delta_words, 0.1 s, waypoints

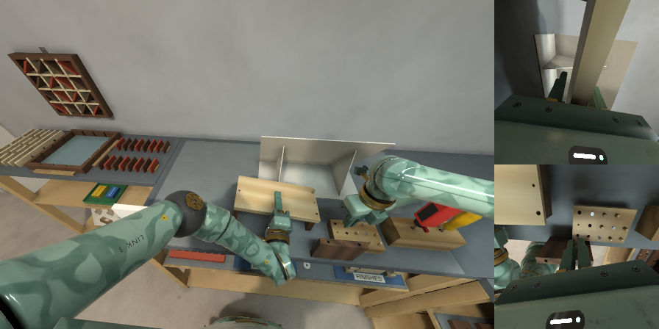R 299 488 240, -4 100 0, 98 4 20, 6. L 98 517 340, 8 0 100, 16 -99 -1, 36. Base. Head 5 46. Camera 626, 0 72 70, 100 0 0

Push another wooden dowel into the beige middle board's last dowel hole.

R left 25 up 3 away 20 tipaway 1 ccw 14 tipleft 2 close 6 L away 1 tipaway 0 B500500500 E498500
